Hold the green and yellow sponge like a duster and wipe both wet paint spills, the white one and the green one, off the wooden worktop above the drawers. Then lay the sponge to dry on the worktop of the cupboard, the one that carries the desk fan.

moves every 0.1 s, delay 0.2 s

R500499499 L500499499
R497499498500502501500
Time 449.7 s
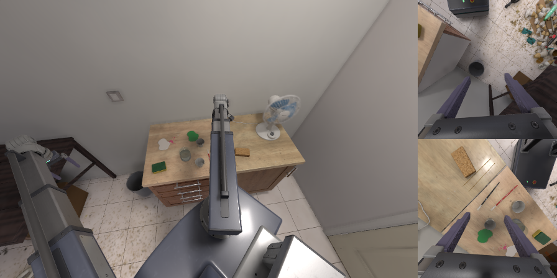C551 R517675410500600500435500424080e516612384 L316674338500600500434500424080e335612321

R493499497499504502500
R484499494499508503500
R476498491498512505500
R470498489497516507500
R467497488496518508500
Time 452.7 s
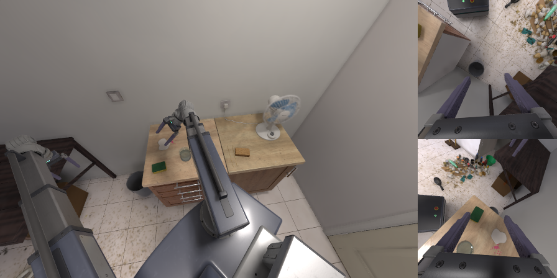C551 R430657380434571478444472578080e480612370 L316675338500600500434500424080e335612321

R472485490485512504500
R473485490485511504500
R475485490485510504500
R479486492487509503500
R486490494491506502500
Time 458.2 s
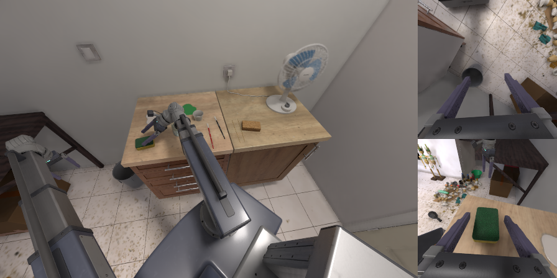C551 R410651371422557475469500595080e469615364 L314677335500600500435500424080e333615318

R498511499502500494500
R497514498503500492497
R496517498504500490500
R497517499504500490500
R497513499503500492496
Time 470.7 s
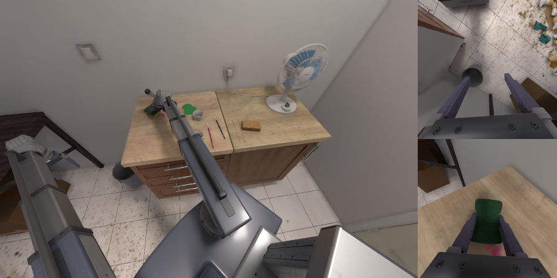C551 R402661439442574535552500586047e450615394 L314677335500600500435500424080e332615318

hold
hold
hold
hold
hold
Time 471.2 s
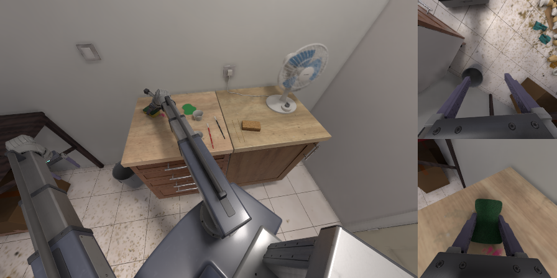C551 R400661439442574535552500586047e448615395 L314677335500600500435500424080e332615318

hold
hold
R500496499501500501500
R502493500503500503500
R507487501504501506500
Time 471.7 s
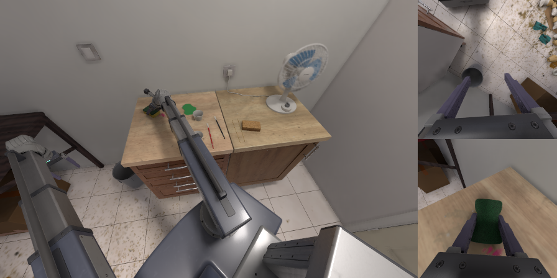C551 R400661439442573535552500586047e448615395 L314677335500600500435500424080e332615318

R512483502505502508500
R523484504505503508500
R533488506504505506500
R543493509502507503500
R549496511501508501500
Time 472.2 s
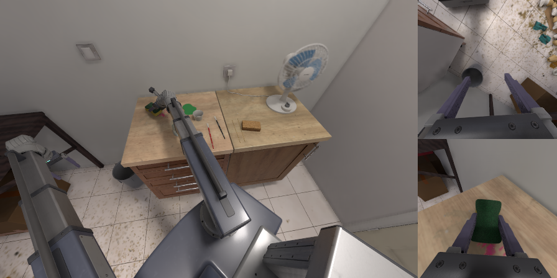C551 R407655440436564542554500584047e456615392 L314677335500600500435500424080e333615318

R553498512500508500500
R553499511500508500500
R553499511500508500500
R552499511500508500500
R553499512500508500500
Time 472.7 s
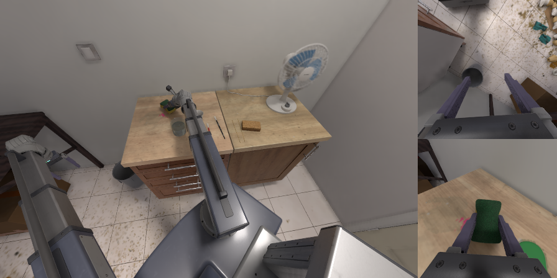C551 R432654446441563551565500576047e474615390 L314677335500600500435500424080e333615318

R552499511500508500500
R548501510500507499500
R542503509499507498500
R531506507497505497500
R521509504495504496500
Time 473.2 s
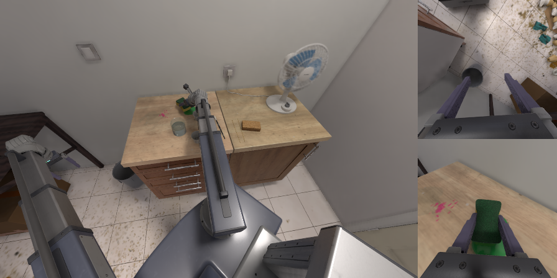C551 R459655452449564558575500566047e494615391 L314677335500600500435500424080e332615318

R512511502494502495500
R507512501494501495500
R504509501495501496500
R502506500497501497500
R502503499498500498500
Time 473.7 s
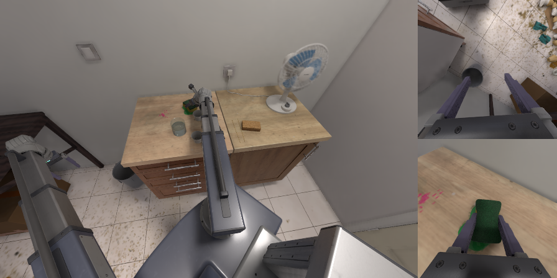C551 R465660454455571554577501563047e496615394 L314677335500600500434500424080e332615318

hold
R501500500
hold
hold
R500499499
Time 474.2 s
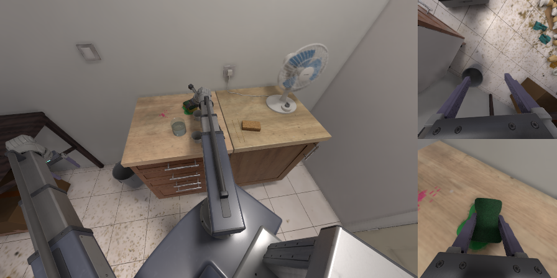C551 R466661454457574552578501563047e496615396 L314677335500600500435500424080e333615318

hold
R499499499
R499499498
R498498498501500500500
R497497497
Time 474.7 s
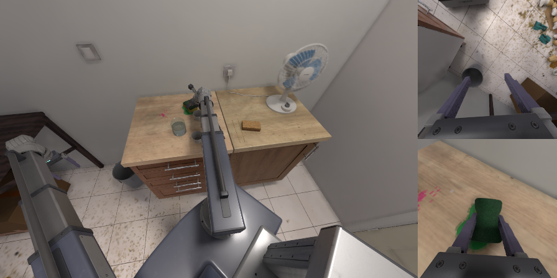C551 R466661454457574552578501563047e496615396 L314677335500600500435500424080e333615318

R496493494503500502500
R494490489504500503500
R492491480504500503500
R490494473502500502500
R491500473499500500500
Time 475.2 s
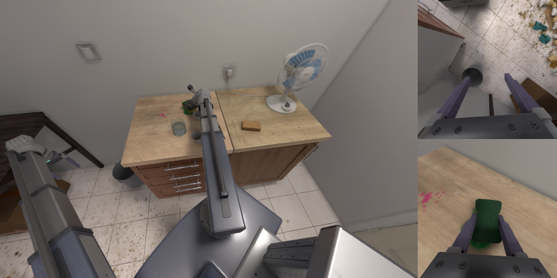C551 R464659451455570556578500563047e495615392 L314677335500600500435500424080e332615318

R493505478497500498500
R496507487496500497500
R498506495497500497500
R500503500498500498500
R501501501
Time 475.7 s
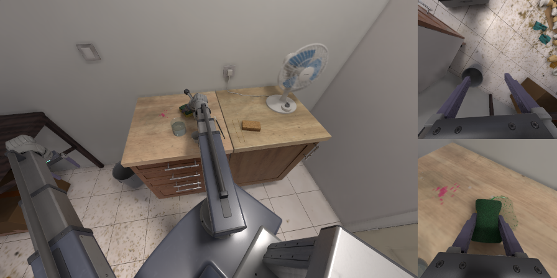C551 R460660441457572554578500563047e492615382 L314677335500600500435500424080e332615318

R502500501
R503500502
R506500504
R509500507
R514499510
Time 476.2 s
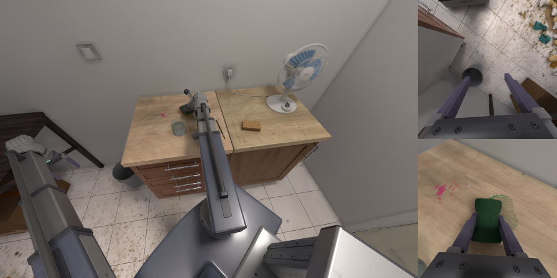C551 R461661441457573553578500563047e492615383 L314677335500600500435500424080e332615318

R518499513
R521499515
R520500515
R518500514
R516499512
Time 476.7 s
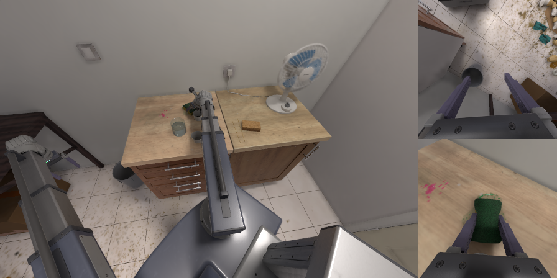C551 R468661447457573553578500563047e497615388 L314677335500600500434500424080e333615318

R513499510
R511499508
R508500507
R507500507
R507499508
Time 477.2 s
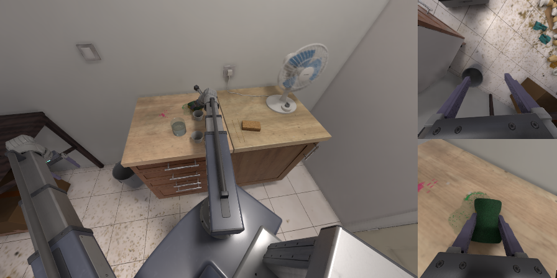C551 R475661451457573553578500563047e502615393 L314677335500600500434500424080e332615318

R506499509
R503499511
R500499513
R498499516
R497499517
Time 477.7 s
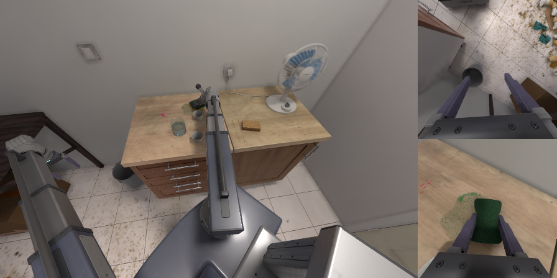C551 R477661456457574553578500563047e504615398 L314677335500600500435500424080e332615318

R496499517
R495499517
R495499516
R494499514
R491499509
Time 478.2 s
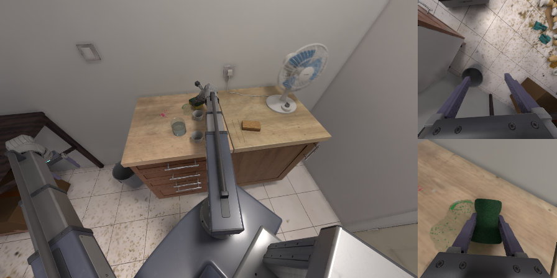C551 R475661463457574553578500563047e503615404 L314677335500600500435500424080e332615318

R487499502
R481499493
R477499485
R475499481
R475499480
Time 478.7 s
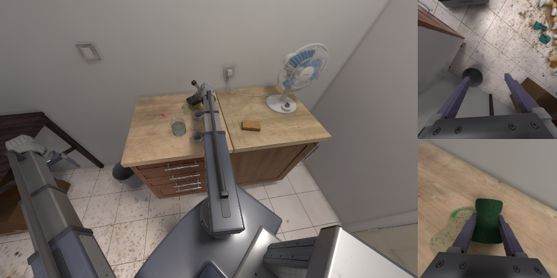C551 R468661463458574553578500563047e496615405 L314677335500600500435500424080e332615318

R475499481
R476499482
R481499485
R486499488
R491499492
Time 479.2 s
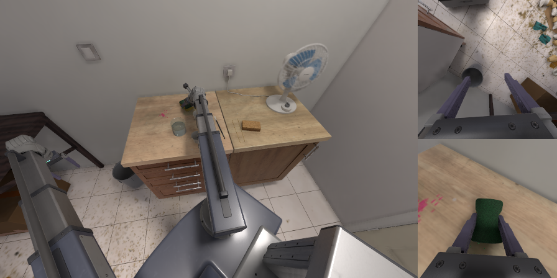C551 R457661456458574553578500563047e489615398 L314677335500600500435500424080e332615318

R494499495
R496499496
R496499496
R496499496
R496499497
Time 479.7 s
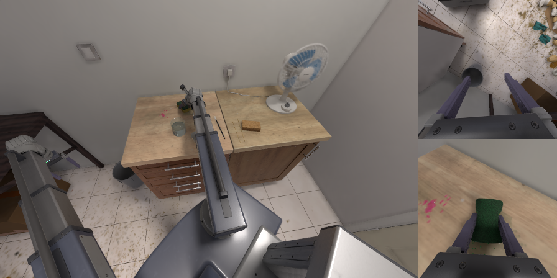C551 R454661453458573553578500563047e485615395 L314677335500600500435500424080e332615318

R496499497
R496499497
R497499497
R497499497
R496499496
